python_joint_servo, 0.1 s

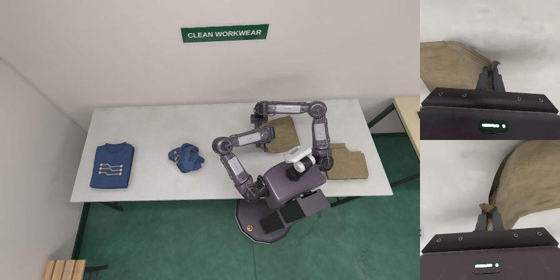R joints 126 14 -120 88 -71 41 0, 498 -60 172, -9 3 -100, -34 -94 1, 9. L joints 124 16 -99 118 -74 22 173, 371 -9 173, 11 -4 -99, 35 94 0, 8. Torso joints 640. Base. Camera -117 483 1554, 42 -13 -90, -37 -93 -4
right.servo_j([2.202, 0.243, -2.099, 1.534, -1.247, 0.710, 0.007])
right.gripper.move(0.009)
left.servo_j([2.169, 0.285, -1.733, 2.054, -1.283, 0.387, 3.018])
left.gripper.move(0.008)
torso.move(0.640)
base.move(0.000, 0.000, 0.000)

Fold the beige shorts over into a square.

right.servo_j([2.202, 0.245, -2.098, 1.535, -1.247, 0.708, 0.006])
right.gripper.move(0.007)
left.servo_j([2.168, 0.283, -1.734, 2.052, -1.283, 0.387, 3.018])
left.gripper.move(0.004)
torso.move(0.643)
